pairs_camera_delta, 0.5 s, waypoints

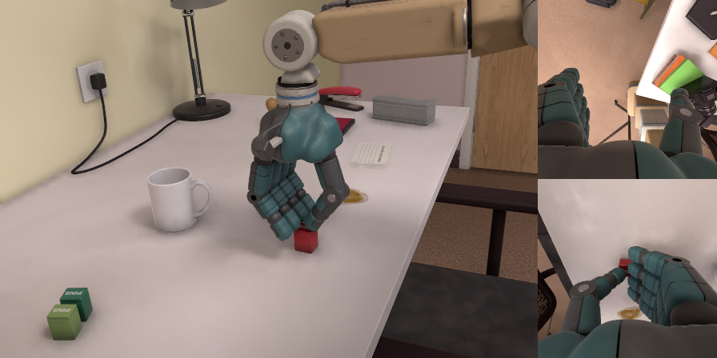R 53 54 852, 7 91 41, -87 -14 47, 3, tips 0 -17 180, 43 12 183, 14 12 183, -14 12 183, -43 12 183. L -314 190 61, 7 91 40, 13 -41 90, 156, tips 0 97 180, 43 -93 183, 14 -93 183, -14 -93 183, -43 -93 183. Camera 461, -7 -91 -41

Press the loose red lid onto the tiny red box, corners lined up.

R: position x=+0 y=-2 z=-1 rotation rx=+0.1 ry=+0.0 rz=+0.0 grip=+52 thumb thumb_x=+0 thumb_y=-27 thumb_z=+1 index index_x=+0 index_y=+26 index_z=+1 middle middle_x=+0 middle_y=+29 middle_z=+1 ring ring_x=+0 ring_y=+29 ring_z=+1 little little_x=+0 little_y=+26 little_z=+1 | L: position x=+0 y=+0 z=+0 rotation rx=-0.1 ry=+0.0 rz=+0.0
